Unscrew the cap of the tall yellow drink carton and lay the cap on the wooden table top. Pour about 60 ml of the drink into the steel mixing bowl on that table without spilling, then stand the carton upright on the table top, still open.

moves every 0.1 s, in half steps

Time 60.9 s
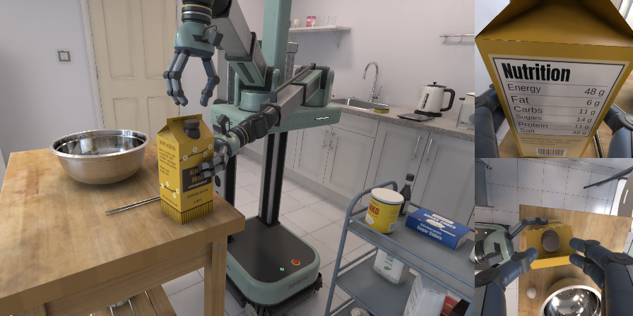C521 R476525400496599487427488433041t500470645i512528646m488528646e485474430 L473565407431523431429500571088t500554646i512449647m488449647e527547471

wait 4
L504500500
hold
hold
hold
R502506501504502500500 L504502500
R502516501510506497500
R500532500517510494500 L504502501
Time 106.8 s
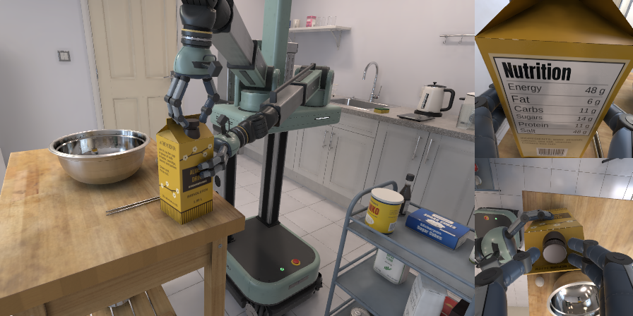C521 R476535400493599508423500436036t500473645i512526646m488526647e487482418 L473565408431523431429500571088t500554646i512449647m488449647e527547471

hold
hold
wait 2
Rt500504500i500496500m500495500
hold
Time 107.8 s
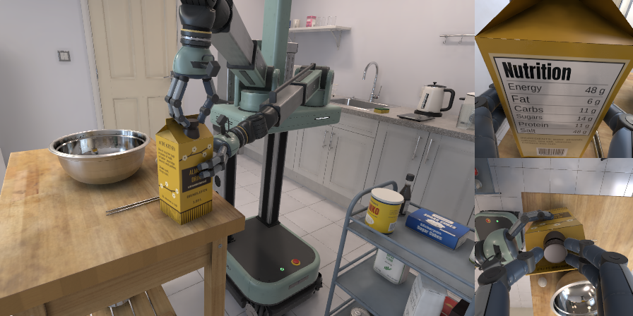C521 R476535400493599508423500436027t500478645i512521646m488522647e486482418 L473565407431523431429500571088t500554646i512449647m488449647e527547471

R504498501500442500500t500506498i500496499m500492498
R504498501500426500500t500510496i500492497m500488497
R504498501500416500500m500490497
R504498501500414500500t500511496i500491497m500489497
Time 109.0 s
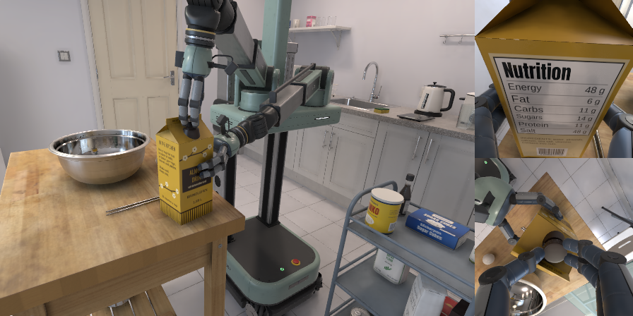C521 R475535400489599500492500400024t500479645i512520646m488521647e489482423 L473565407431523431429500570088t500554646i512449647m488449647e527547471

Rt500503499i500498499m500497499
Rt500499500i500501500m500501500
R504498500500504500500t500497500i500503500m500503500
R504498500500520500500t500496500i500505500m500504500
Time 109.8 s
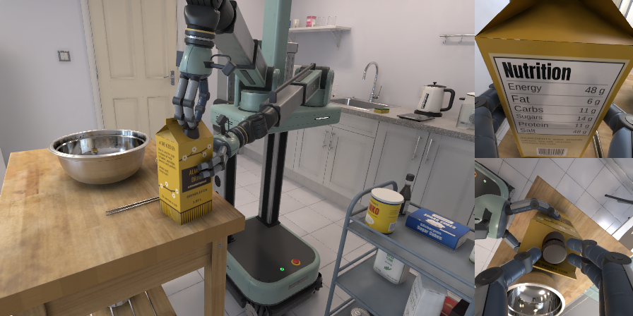C521 R476535400490599503464500407034t500474645i512525646m488526647e488482421 L473565407431523431429500571088t500554646i512449647m488449647e527547471

R503498499500584500500t500499500
R502498501500578500500t500499500
R502498501500566500500
R502498501500544500500
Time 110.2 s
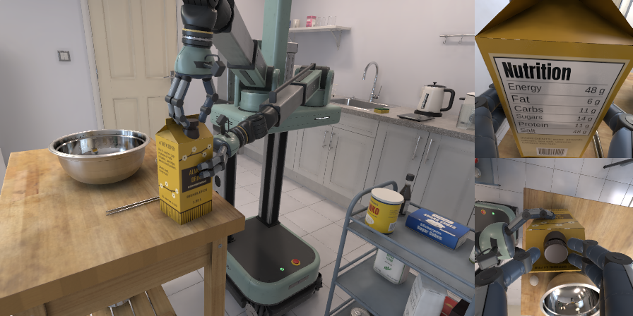C521 R476535400493599507428500431036t500473645i512526646m488526647e487482419 L473565407431523431429500571088t500554646i512449647m488449647e527547471

R503498499
hold
hold
hold
Rt500504500i500496500m500494499
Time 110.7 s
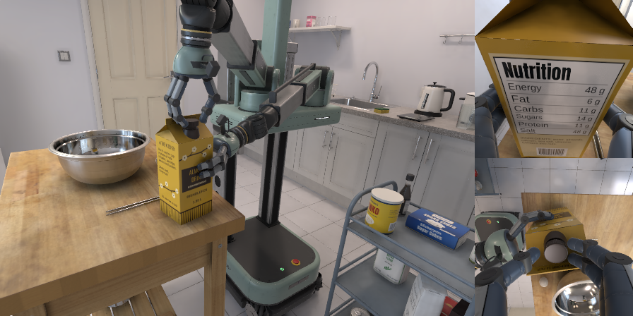C521 R476535400494599508421500439036t500473645i512526646m488527647e486482418 L473565407431523431429500571088t500554646i512449647m488449647e527547471

hold
R502498501500498500500t500504500i500496500m500495500
R502498501500494500500t500504500i500496500m500501500
R504498501500480500500t500504500i500496500m500501500
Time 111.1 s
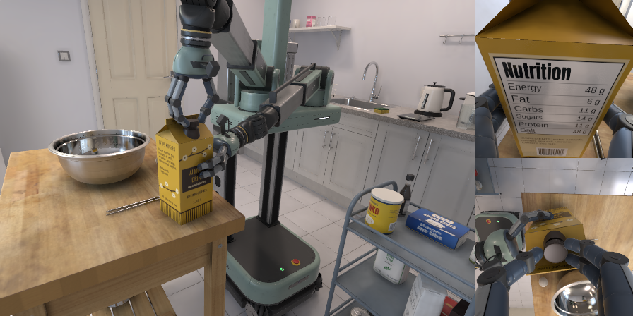C521 R476535400494599508422500438028t500478645i512522646m488523647e486482418 L473565407431523431429500571088t500554646i512449647m488449647e527547471

R504498501500464500500t500503499i500497499m500496499
R504498501500444500500t500508497i500493498m500491498
R504498501500428500500t500513495i500489496m500487496
R504496501500416500500t500510496i500491497m500491497
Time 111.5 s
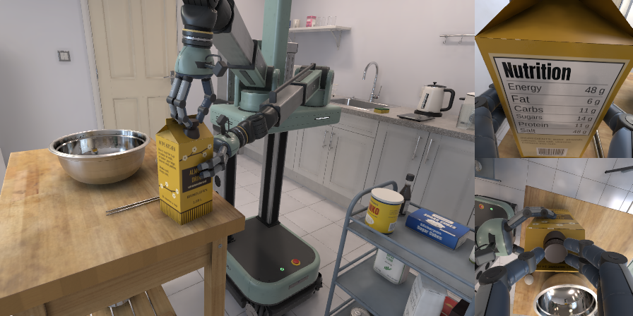C521 R476535400492599506441500419025t500479645i512521646m488522646e487482420 L473565407431523431429500570088t500554646i512449647m488449647e527547471

R504496501500414500500t500511497i500491498m500491498
R501496503500422500500
R502496501500434500500
R502498501499456502500
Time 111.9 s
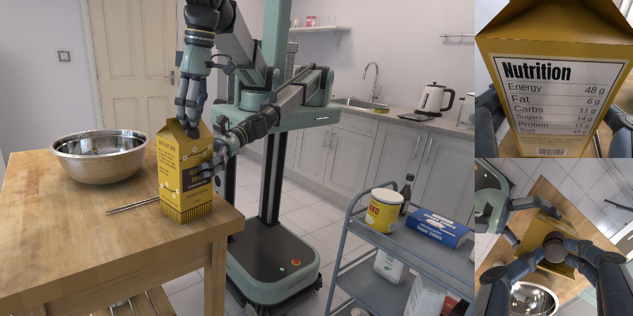C521 R476535400490600502482500402024t500479645i512520646m488521647e488482422 L473565407431523431429500570088t500554646i512449647m488449647e527547471

hold
hold
R501498498500498500500t500513495i500491497m500490497
Rt500515494i500490496m500489496
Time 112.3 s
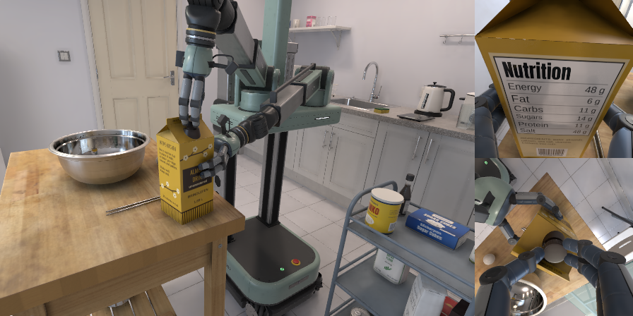C521 R476535400490599500492500400024t500479645i512519646m488521647e489482423 L473565407431523431429500571088t500554646i512449647m488449647e527547471

Rt500517493i500488496m500488496
Rt500508497i500494498m500494498
Rt500499500i500500501m500500501
Rt500498500i500503500m500502500
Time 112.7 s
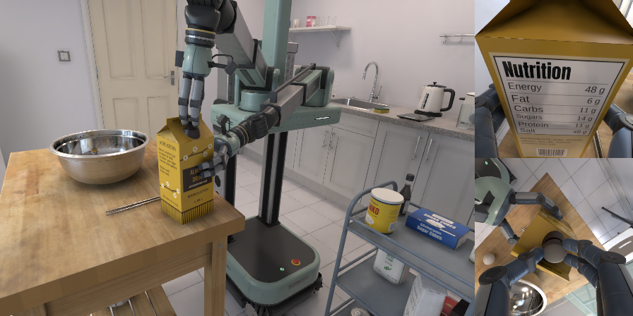C521 R476535400490599501492500400025t500478645i512520646m488521647e488482423 L473565407431523431429500571088t500554646i512449647m488449647e527547471

R502498501500502500500t500496500i500505500m500505500
R502498501500512500500t500495500i500506500m500506500
R503498499500528500500m500504500
R502498501500548500500t500495500
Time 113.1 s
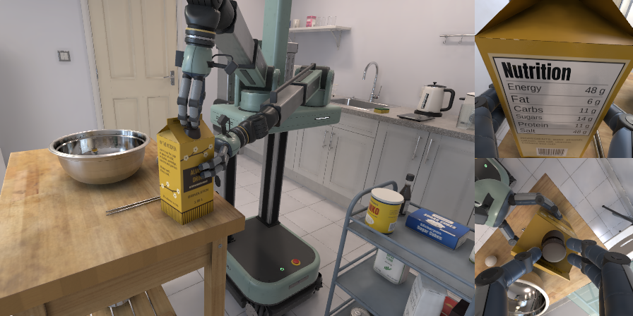C521 R476535400490599501486500401034t500474645i512525647m488526647e488482423 L474565407431523431429500570088t500554646i512448647m488449647e527547471

R502498501502566501500
R503498499502580501500t500499500
R503498499500586500500t500501500
R503498499500582500500
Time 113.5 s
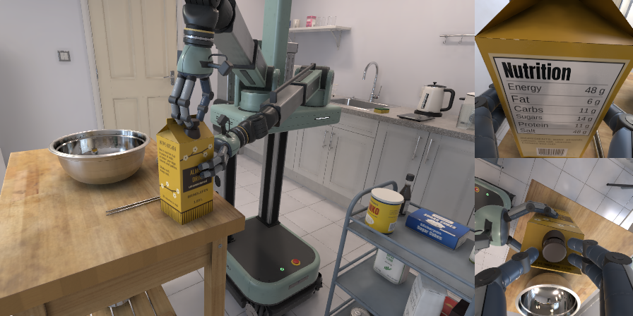C521 R476535400491599506448500414038t500471645i512526647m488527647e488482420 L473565407431523431429500571088t500554646i512449647m488449647e527547471

R503498499500572500500
R503498499500554500500
R503498499500532500500
hold
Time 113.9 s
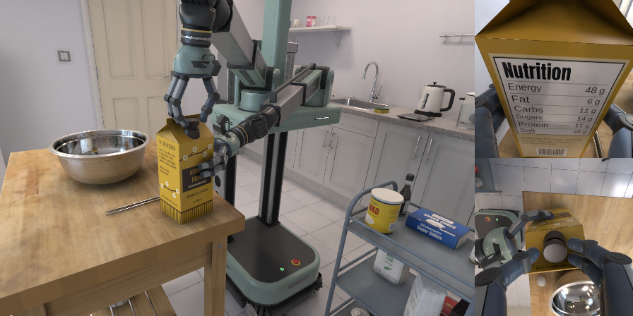C521 R476535400494599508422500437037t500472645i512526647m488527647e486481418 L473565407431523431429500571088t500554646i512449647m488449647e527547471

hold
hold
hold
Rt500504500i500495500m500495500
hold
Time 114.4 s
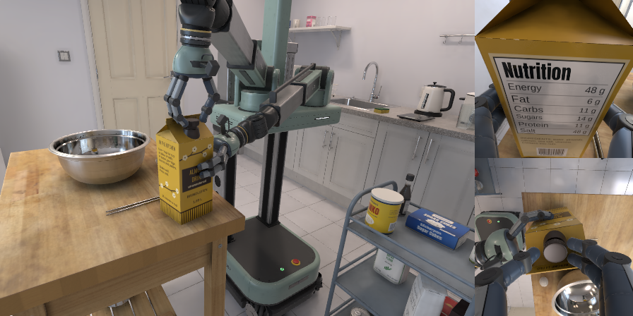C521 R476535400494599508421500438033t500474645i512524647m488525647e486481418 L473565407431523431429500571088t500554646i512449647m488449647e527547471

R502498501500498500500t500504500i500495500m500495500
R502498501500494500500t500504500i500495500m500495500
R504498501500482500500t500504501i500499500m500499500
R504498501500464500500t500502500m500499499
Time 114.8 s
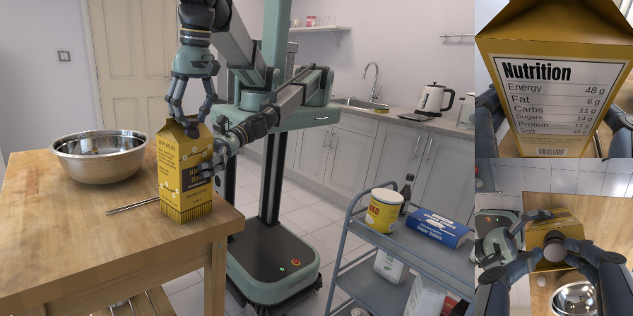C521 R475535400494599508425500434027t500478646i512522647m488522647e486481418 L473565407431523431429500571088t500554646i512449647m488449647e527547471

R504498501499444502500t500505498i500494498m500494498
R504496501499426502500t500511495i500488496m500488496
R504494501500416500500t500515494i500485495m500485496
R504492501500414500500t500515494
